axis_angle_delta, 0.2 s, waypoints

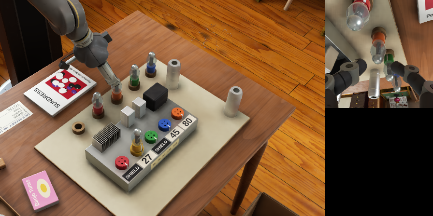R 509 9 142, 9 41 -91, -98 21 0, 40, tips 0 -33 176, 30 125 157, 0 31 178, -30 124 157. Camera 1353 -516 1131, -49 44 -75, 60 79 7

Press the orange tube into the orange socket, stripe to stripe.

position: 0.0 0.0 0.1; rotation: -0.52 0.31 -0.80 0.2; gripper: 4.0; thumb: 0.0 0.1 -0.1; index: 0.0 -0.1 0.1; middle: 0.0 0.0 0.0; ring: 0.0 0.0 0.0
